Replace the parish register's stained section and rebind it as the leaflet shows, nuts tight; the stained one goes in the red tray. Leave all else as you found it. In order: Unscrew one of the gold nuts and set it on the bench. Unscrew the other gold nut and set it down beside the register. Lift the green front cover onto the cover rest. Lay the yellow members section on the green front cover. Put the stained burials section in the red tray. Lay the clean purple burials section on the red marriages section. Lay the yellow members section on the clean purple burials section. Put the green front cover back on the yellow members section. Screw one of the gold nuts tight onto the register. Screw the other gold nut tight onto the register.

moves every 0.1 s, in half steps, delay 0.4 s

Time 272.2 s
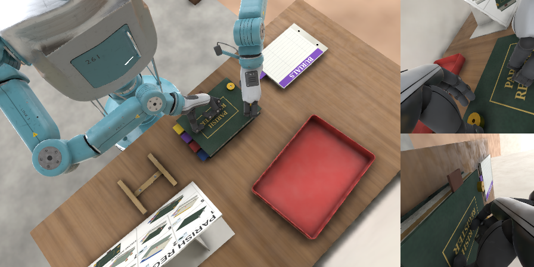C570 R484713335539581456575500566030t515516607i516577608m506544575e389675300 L512708345501600493489507599041t511485625i524429626m507429625e521654444

L539502499
L538500512t497501500
L531502522t496503500
Rt504498501 L516504528t496505501
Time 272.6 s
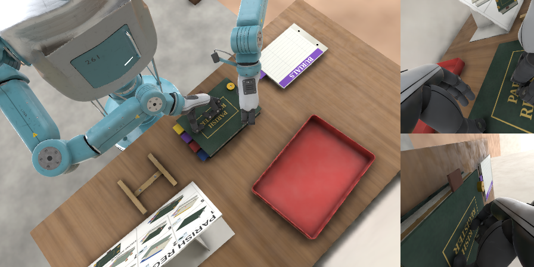C570 R484713335539581457575500566030t516516607i516578608m506544575e389675300 L512707339501600493489507599034t518477624i524429626m507429625e521654438

L500502530t497508501
L481500523
L469502513t501505501
L461504501
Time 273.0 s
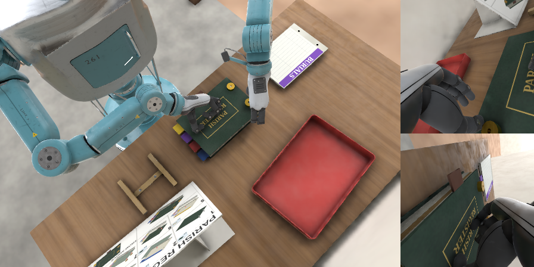C570 R484713335539581456575500566030t516516607i516578607m506544575e389675301 L518707340501600493489507599028t517472623i524429626m507429625e521653440

L460504488t506502501
L470502476t508497500
Rt504499500 L485500469t507494500
L503500471t504494499
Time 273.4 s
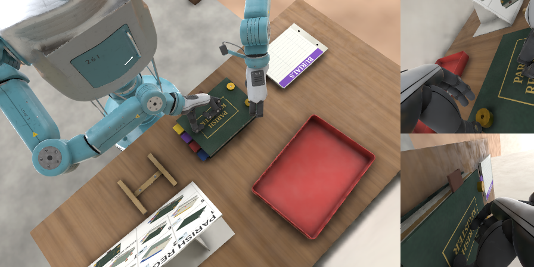C570 R484713335538581456575500566030t515516607i516578607m506544575e389675301 L516707346501600493489507599035t509479624i524429626m507429625e521653445

L520500476t500497500
L531500487t498498500
L538502497
L540502512t495500500
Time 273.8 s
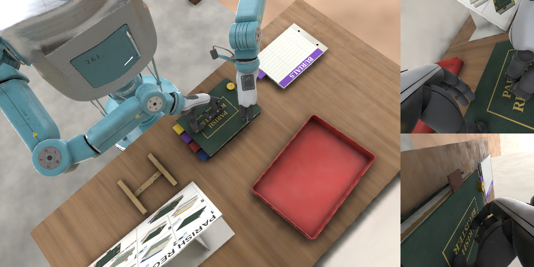C570 R484713335539581456575500566030t515516607i516578607m506544575e389675301 L510707342501600493489507599037t516481625i524429626m507429625e521654440

Rt504499501 L533502523t494502500
Ri500500501 L516504528t494504500
L499502529t496506500
Ri500499501 L481500523t500503500
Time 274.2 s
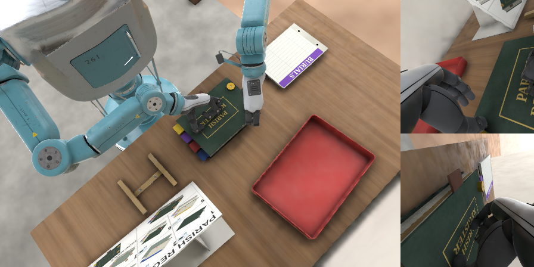C570 R484713335539581457575500566030t515516607i516578607m506544575e389675301 L515707339500600493489507599032t520476625i524429626m507429625e521654438

L468502518e498492516
L474502511t504500500
Lt505498500
Rt503500500 Lt504497500
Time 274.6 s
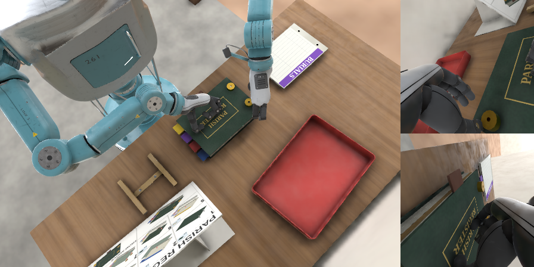C570 R484713335539581456575500566030t515516607i516578608m506544575e389675301 L519707344501600493489507599033t512477624i524429626m507429625e521654443

Lt503496500
hold
Lt501496500
Ri500499500 Lt500495499
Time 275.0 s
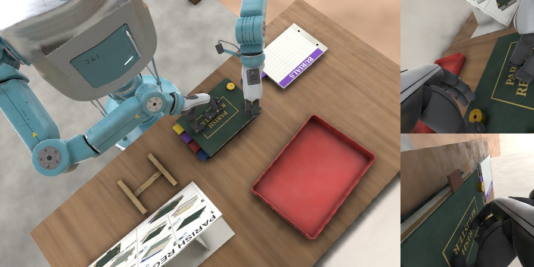C570 R484713335539581457575500566030t515516607i516578608m506544575e388675301 L514707347501600493489507599037t514481624i524429626m507429625e520653446

L492502492
L480502483t499495499
L476502473t499494499
L485502469
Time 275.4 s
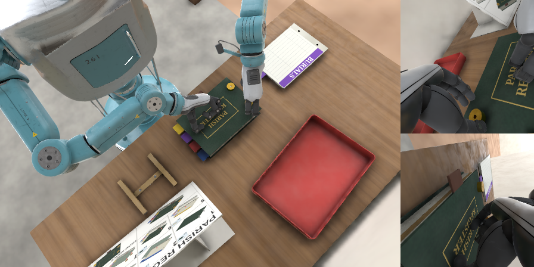C570 R484713335539581457575500566030t515516607i516578608m506544575e388675301 L514707347501600493489507599036t517480625i524429626m507429625e520653445

L501502471
L516500476t499501501
Ri500500499 L529500486t499503501
Rt502500500 L537502495
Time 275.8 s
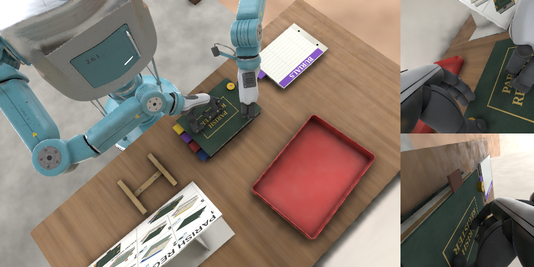C570 R484713335539581457575500566030t515516607i516578608m506544575e388675301 L511707344501600493489507599033t517477624i524429626m507429625e521653442

L537502506
L532502519t500503500
L520502526t500505500
Rt503499501i500499501 L503502527
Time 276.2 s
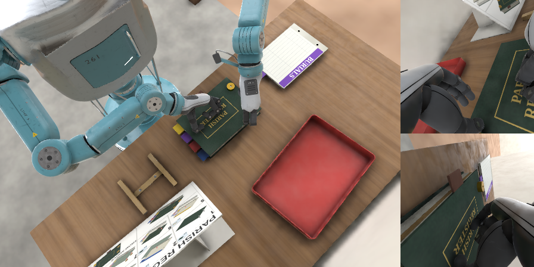C570 R484713335539581457575500566030t515516607i516578608m506544575e388675301 L513707339501600493489507599032t515475624i524429626m507429625e521653438

L486502523
L471502519
L471502514503500501500t503500500
L482504510507500501500
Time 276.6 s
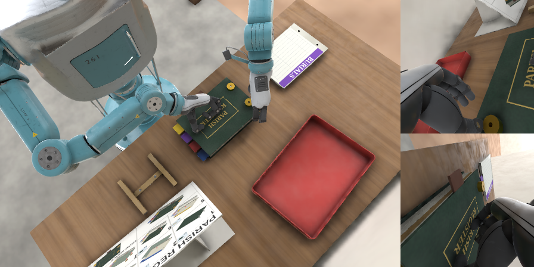C570 R484713335538581456575500566029t515516607i516578607m506544575e389675301 L519707342501600493489507599033t515477624i524429626m507429625e521653441

L494506507509500501500t503497500
Ri500500501 L499506507510500502500t501497500
L500504506507500501500t500498500
L501502502504500500500t499499500
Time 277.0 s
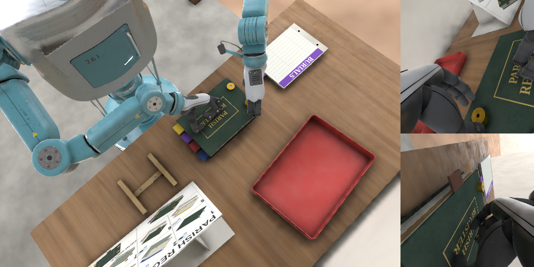C570 R484713335539581457575500566030t515516607i516578607m506544575e388675301 L515707347501600493489507599038t514481624i524429626m507429625e520653445

hold
hold
hold
hold
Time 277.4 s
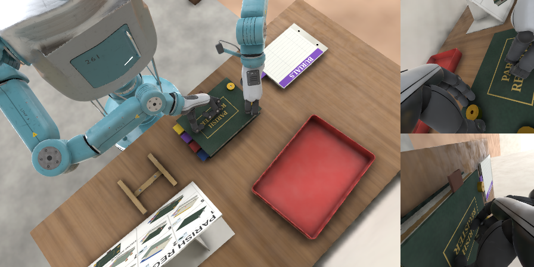C570 R484713335539581457575500566030t515516607i516578607m506544575e388675301 L514708348500600499489501599034t516478624i524429626m507429625e521653444

L504502498
hold
Ri500501501
L502502499
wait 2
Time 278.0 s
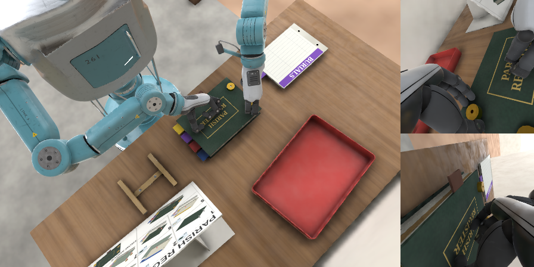C570 R484713335539581457575500566030t515516607i516578607m506544575e388675301 L514708348500600500489500599034t515478624i524429626m507429625e521653444

L503502501t500495500i500506500m500506500
Lt500489500i500512500m500511500
Lt500489500i500513500m500512500
Lt500490500i500506500m500506500
Lt500497499i500502499m500502499
L502502499500496500500t501490497i499505498m499505497
L502502499500474500500t502483494i498509497m499508496
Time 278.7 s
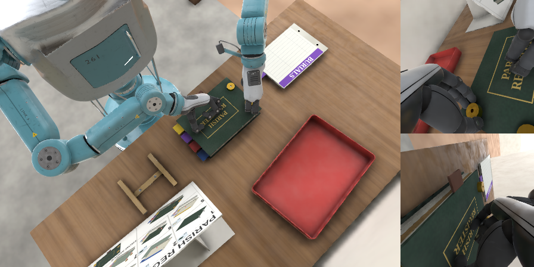C570 R484713335539581457575500566030t514516607i516578607m506544575e388675301 L514708349500600500489500599021t515472624i524437626m507436626e521653444

L500502500500452500500t502480493i498510497m499509496e502496488
L501502497500440500500t502480493i498511496m500511496
L501500497498442501500
L501498497498462501500
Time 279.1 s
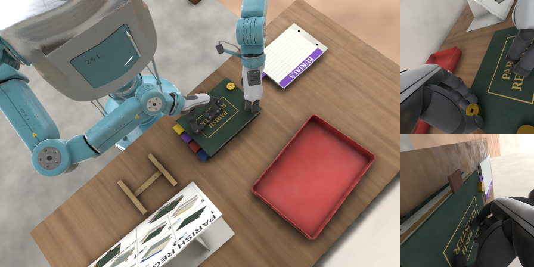C570 R484713335539581457575500566030t514516607i516578607m506544575e388675301 L514708349500600500486500599017t515471625i524439626m506438625e521653444

Ri500502501 L502496499
L500494500
L500492500
hold
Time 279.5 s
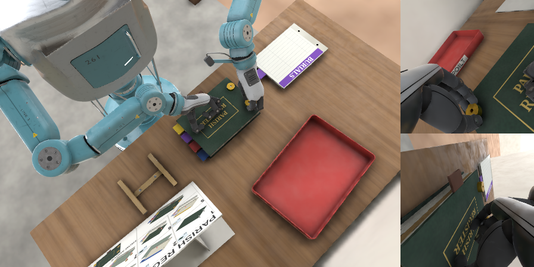C570 R484713335539581457575500566030t514516607i516578607m506544575e388675300 L514708349500600500448500586016t515470624i524440625m507439626e521653441

hold
hold
L500492504500506500500
L498484512500512500500
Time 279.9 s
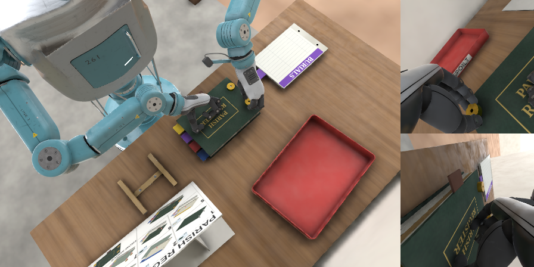C570 R484713335539581457575499566030t514516607i516578607m506544575e388675300 L514707349500600500446500584016t515470624i524440625m507439626e521653440

L494486522500522500500
L490494532500530500500
L488500538500536500500
Rt503499501 L488502540501538502500
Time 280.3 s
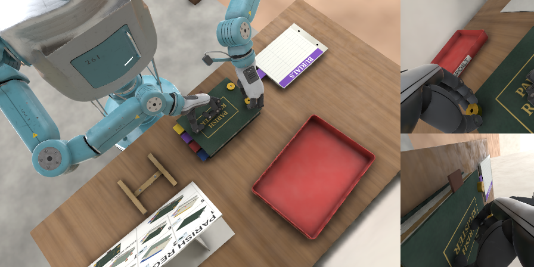C570 R484713335539581457575499566029t514516607i516578607m506544575e388675300 L514706349500600500449500586016t515470624i524440625m507439626e521652441

L489502541501538502500
L488500540500536500500
Rt503498501 L488500540500536500500
L488502540503538501500
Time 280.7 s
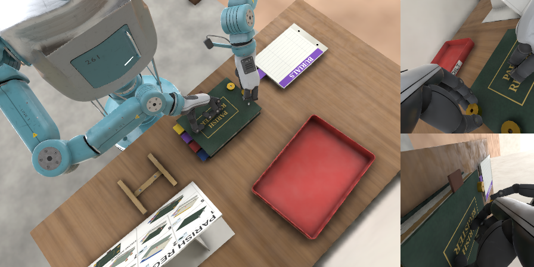C570 R484713335539581457575499566029t514516607i516578607m506544575e388675300 L512704356500600500469500595016t515470624i524440625m507439626e520652450

L488502540503538501500
L488502540500538500500
L488502540500538500500
L488502540500538500500
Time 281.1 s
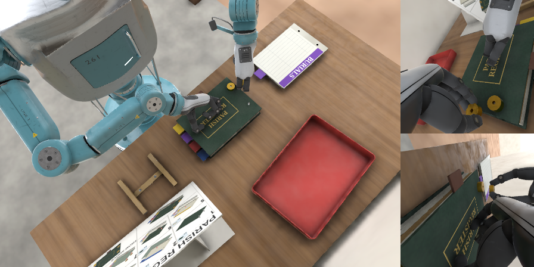C570 R484713335539581457575499566030t514516607i516578607m506544575e388675300 L509704365500600500496500600016t515470624i524440625m507439626e517652460

L488500540501538502500
L488500540501538502500
L488500540500538500500
L488502538500538500500
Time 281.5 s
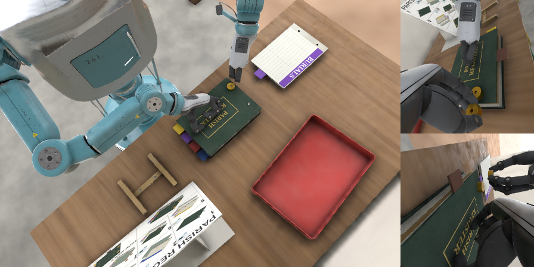C570 R484713335539581457575500566030t514516607i516578607m506544575e389675300 L506704374500600500523500597016t515470624i524440625m507439626e513651467

L490510532502536499500
L493522525502532499500
L497534514501528502500
L500544504501526502500
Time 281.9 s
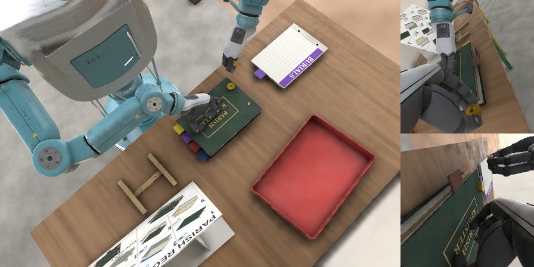C570 R484713335539581457575500566030t514516607i516578607m506544575e389675300 L503704382500600499549501587016t515470624i524440625m507439626e511651472

Rt502499501 L500548500502524499500
L501544497502522499500
L502538499500514500500
Ri500502502 L502528499500506500500
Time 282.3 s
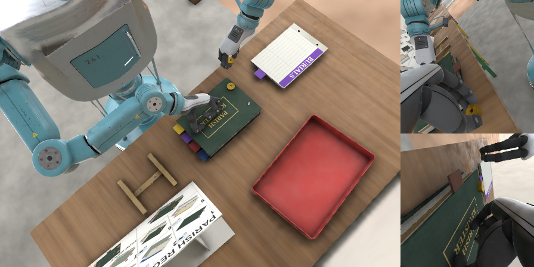C570 R484713335539581457575500566030t514516607i516578607m506544575e389675300 L502709387499600500568501574016t515470624i524440625m507439626e511652473

L502516499
hold
hold
Ri500502501 Lt501485496i499507498m499508497
